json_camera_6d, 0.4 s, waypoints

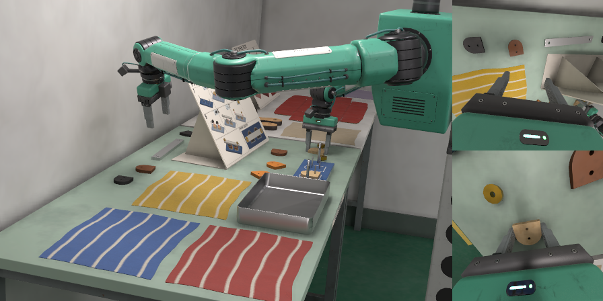R 317 -3 2365, -7 96 27, -91 -17 37, 55. L -198 -98 1983, 6 85 53, 45 -50 74, 77. Base. Camera 614, 6 -96 -26
{"right": {"position": [0.317, -0.003, 2.365], "rotation": [-0.401, 0.218, -0.890, -0.914, -0.165, 0.371], "gripper": 0.055}, "left": {"position": [-0.198, -0.098, 1.983], "rotation": [-0.890, -0.198, 0.411, 0.453, -0.496, 0.741], "gripper": 0.077}, "base": [0.000, 0.000, 0.000]}

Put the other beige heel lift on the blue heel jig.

{"right": {"position": [0.318, -0.007, 2.364], "rotation": [-0.392, 0.217, -0.894, -0.918, -0.161, 0.363], "gripper": 0.040}, "left": {"position": [-0.199, -0.098, 1.983], "rotation": [-0.890, -0.197, 0.412, 0.453, -0.496, 0.741], "gripper": 0.077}, "base": [0.000, 0.000, 0.000]}
